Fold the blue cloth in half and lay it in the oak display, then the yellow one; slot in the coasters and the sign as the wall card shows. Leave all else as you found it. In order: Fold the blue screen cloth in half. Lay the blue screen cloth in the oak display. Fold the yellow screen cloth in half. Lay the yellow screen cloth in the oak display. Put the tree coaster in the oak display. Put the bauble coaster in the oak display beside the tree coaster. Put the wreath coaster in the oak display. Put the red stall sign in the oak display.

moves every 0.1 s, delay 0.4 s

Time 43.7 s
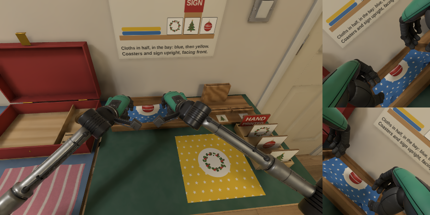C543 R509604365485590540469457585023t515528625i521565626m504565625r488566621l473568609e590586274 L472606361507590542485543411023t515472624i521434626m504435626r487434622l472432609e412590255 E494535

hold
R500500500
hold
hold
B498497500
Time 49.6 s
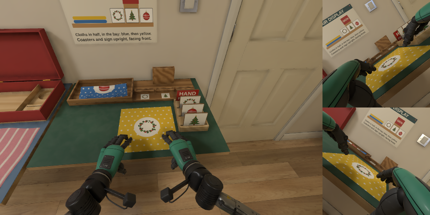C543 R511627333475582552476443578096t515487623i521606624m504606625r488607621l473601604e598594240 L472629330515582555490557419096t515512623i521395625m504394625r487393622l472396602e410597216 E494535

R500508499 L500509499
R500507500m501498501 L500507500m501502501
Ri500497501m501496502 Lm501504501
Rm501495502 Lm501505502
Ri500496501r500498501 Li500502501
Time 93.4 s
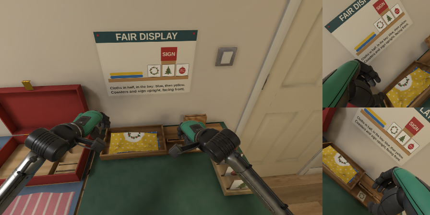C537 R526608345492596525477473594030t515524624i521569625m504569625r488570622l473572609e589600251 L452599352507591541484542411022t515471624i521434626m504435626r487434622l473432609e405594240 E494535

R551513486493504498500
R551514486493504498500
R550514486493505498500
R547516487493505498500
R542519488494504498500
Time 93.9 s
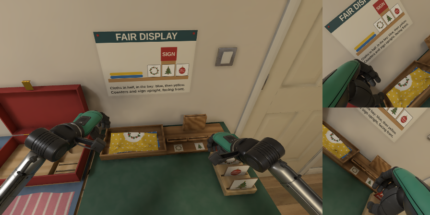C537 R552616336496599514484486598030t515524624i521569625m504569625r488570622l473572609e604592237 L452599352507591541484542411022t515471624i521434626m504435626r487434622l473432609e405594240 E494535

R529522492496502499500
R514523496498501499500
R505515499
R501506499
hold
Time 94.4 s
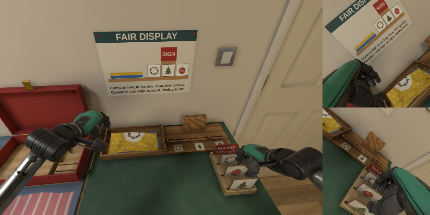C537 R578624329499600502492498600030t515524624i521569625m504569625r488570622l473572609e611584225 L452599352507591541484542411022t515471624i521434626m504435626r487434622l473432609e405594241 E494535

hold
hold
hold
R499499501
hold
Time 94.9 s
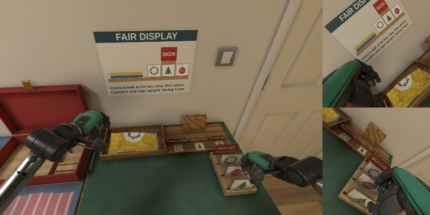C537 R582631328500600500492500600030t515524624i521569625m504569625r488570622l473572609e610584223 L452599352507591541484542411022t515471624i521434626m504435626r487434622l473432609e405594240 E494535

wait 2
R499506502t500505500i500496500m500495500r500494500l500495500
R497514503
R498517502i500496500m500495500r500494500l500495500
R499517500t500504500i500496500m500495500r500494500l500495500
R500516499i500496500m500495500r500494500l500495500
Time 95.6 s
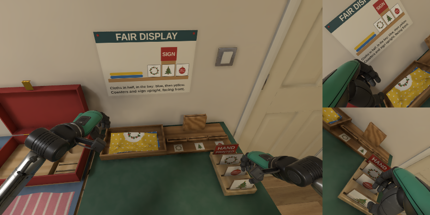C537 R581631328500600500492500600030t515524624i521569625m504569625r488570622l473572609e610584223 L452599352507591541484542411022t515471624i521434626m504435626r487434622l473432609e405594241 E494535

R500514499t500503500i500496500m500495500r500494500l500495500
R500508500t499503500i500495500m500495500r500494499l500495500
Rt499504500i500495500m500495500r500494499l500495500
Rt500504500i500495500m500495500r500494500l500495500
R500500500t500504500i500495500m500495500l500495500
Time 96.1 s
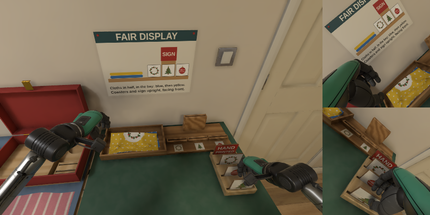C537 R580640328500600500492500600016t516531624i521563625m504561625r488560622l472563609e608586223 L452599352507591541484542411022t515471624i521434626m504435626r487434622l473432609e405594240 E494535

Rt500504500i500495500m500495500l500495500
Rt500499500i500495500r500500499
Rt500502499i500499499m500499499r500499499l500496500
Rt501507498i500498499m500499499
Rt501511497i499498499
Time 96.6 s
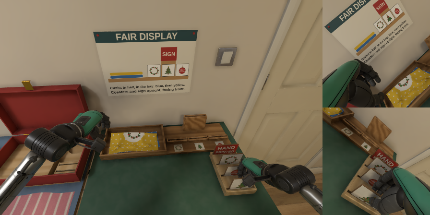C537 R580641329500600500492500600004t515535624i521556625m504553626r488552622l472555609e607587223 L452599352507591541484542411022t515471624i521434626m504435626r487434622l473432609e405594241 E494535

Rt501509497l501499500
R500498500t501509498i500497499m501497499l501498499
R500489500
R500477501
R500465501m500498499l500499500
R499456501r500499499
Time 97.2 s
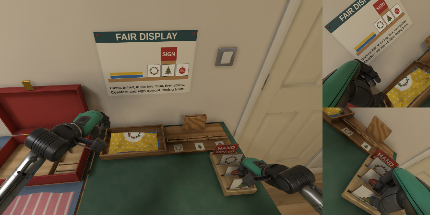C537 R580641328500600500492500600001t515537624i521552625m504552625r488552622l472552610e608587223 L452599352507591541484542411022t515471624i521434626m504435626r487434622l473432609e405594241 E494535

R498449503t500508497r500499500
R495449510i499496498
R485465527
R477485543499499500500
R473497552499498500500
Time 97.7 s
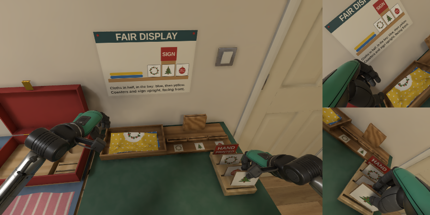C537 R580628329500600501492499600000t516537625i521553625m504552626r488551621l472550609e610584224 L452599352507591541484542411022t515471624i521434626m504435626r487434622l473432609e405594240 E494535

R472501554
R471501553501499501500
R471501552501498500500
R470505552502497500500
R471511551502497500500
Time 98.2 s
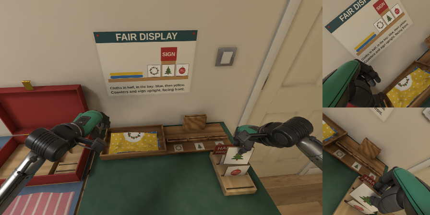C537 R572613344500600499491501600000t515537624i521553625m504552626r488551622l472550609e612582247 L452599352507591541484542411022t515471624i521434626m504435626r487434622l473432609e405594241 E494535

R475525545503496501500
R479536538504495501500
R485536534503495500500
R489528532503496500500
R492519529
